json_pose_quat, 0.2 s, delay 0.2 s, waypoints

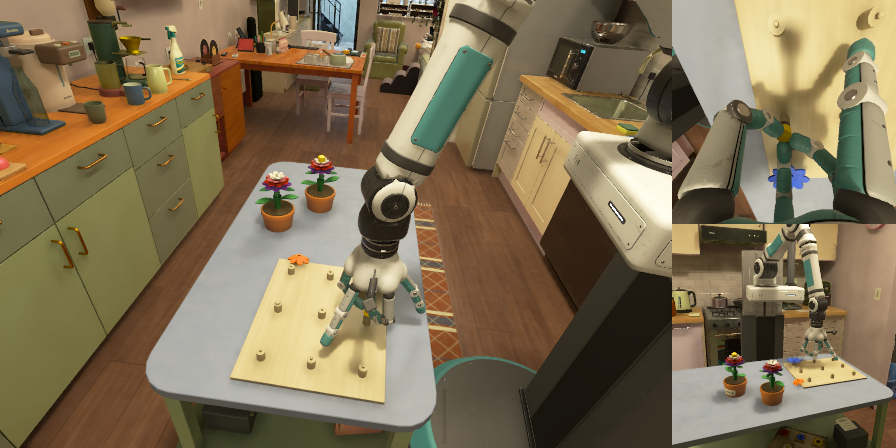R 470 176 43, 0 0 -100, 62 -78 0, 12, tips 0 -14 132, 100 -33 140, 9 11 132, -8 11 132, -94 -31 143. Base. Camera 449 639 546, 17 -81 -57, -97 -24 6
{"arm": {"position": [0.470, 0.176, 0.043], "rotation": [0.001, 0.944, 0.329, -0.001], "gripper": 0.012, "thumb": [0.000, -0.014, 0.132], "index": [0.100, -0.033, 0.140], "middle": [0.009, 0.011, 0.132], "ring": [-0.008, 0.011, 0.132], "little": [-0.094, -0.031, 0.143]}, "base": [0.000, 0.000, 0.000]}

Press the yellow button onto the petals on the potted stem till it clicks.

{"arm": {"position": [0.491, 0.156, 0.111], "rotation": [0.003, 0.945, 0.326, 0.005], "gripper": 0.000, "thumb": [0.000, -0.002, 0.122], "middle": [0.002, 0.002, 0.123], "ring": [-0.001, 0.002, 0.123], "little": [-0.089, -0.029, 0.145]}, "base": [-0.001, 0.000, 0.000]}
